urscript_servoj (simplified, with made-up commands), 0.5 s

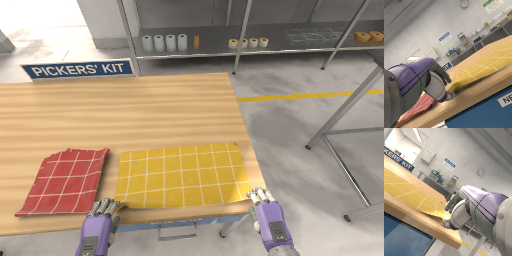R joints -25 42 -32 121 -91 -48 112, 260 -191 838, 64 -1 -77, 77 -1 64, 25, tips 15 27 125, 21 67 126, 4 67 125, -12 66 122. L joints -20 48 -39 121 -88 -53 114, 266 195 838, 64 -1 -77, -77 1 -64, 24, tips 15 -27 124, 21 -66 125, 4 -67 125, -12 -67 122. Torso joints 496. Base. Head -5 52. Camera 123 -6 1382, 61 -5 -79, -9 -100 0
right: servoj([-0.4429, 0.7335, -0.5624, 2.1124, -1.5821, -0.8454, 1.9623])
right: rq_move(189)
right: set_thumb([0.015, 0.027, 0.125])
right: set_index([0.021, 0.067, 0.126])
right: set_middle([0.004, 0.067, 0.125])
right: set_ring([-0.012, 0.066, 0.122])
left: servoj([-0.3500, 0.8435, -0.6764, 2.1059, -1.5325, -0.9266, 1.9945])
left: rq_move(191)
left: set_thumb([0.015, -0.027, 0.124])
left: set_index([0.021, -0.066, 0.125])
left: set_middle([0.004, -0.067, 0.125])
left: set_ring([-0.012, -0.067, 0.122])
set_torso([0.496])
set_base([0.000, 0.000, 0.0000])
set_head([-0.0859, 0.9078])

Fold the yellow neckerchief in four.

right: servoj([-0.4713, 0.7493, -0.5592, 2.1375, -1.5871, -0.8561, 1.9567])
right: rq_move(172)
right: set_thumb([0.015, 0.022, 0.125])
right: set_index([0.021, 0.072, 0.126])
right: set_middle([0.004, 0.072, 0.125])
right: set_ring([-0.012, 0.072, 0.122])
left: servoj([-0.3788, 0.8688, -0.6728, 2.1338, -1.5322, -0.9362, 1.9923])
left: rq_move(166)
left: set_thumb([0.015, -0.021, 0.124])
left: set_index([0.021, -0.073, 0.125])
left: set_middle([0.004, -0.073, 0.125])
left: set_ring([-0.012, -0.074, 0.122])
set_head([-0.0888, 0.9065])
